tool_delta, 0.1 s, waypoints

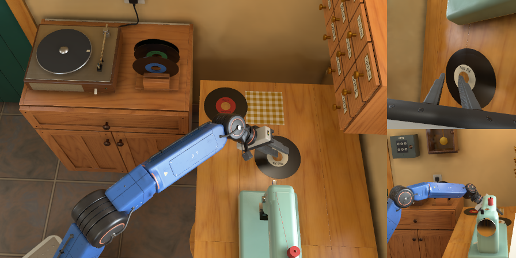R 327 1323 551, 75 66 -5, -66 75 4, 36. Camera 2131, 1 90 44, 100 -1 0

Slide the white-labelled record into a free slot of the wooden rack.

R498511514500500498500
